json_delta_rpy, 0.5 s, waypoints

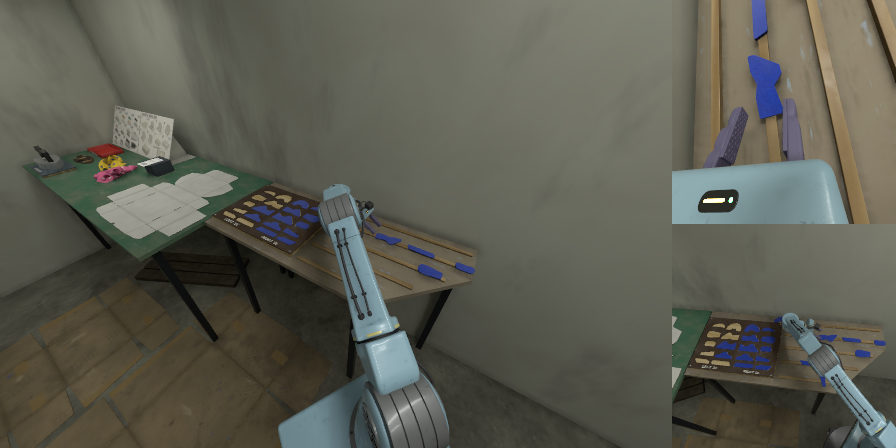R 569 -288 52, -71 -44 -56, -53 85 1, 43. Head -26 38. Camera 18 146 620, 71 -35 -62, -44 -90 0

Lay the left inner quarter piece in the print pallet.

{"arm": {"position": {"x": -3.2, "y": -7.7, "z": -7.8}, "rotation": {"roll": -1.0, "pitch": 1.5, "yaw": 0.5}}}
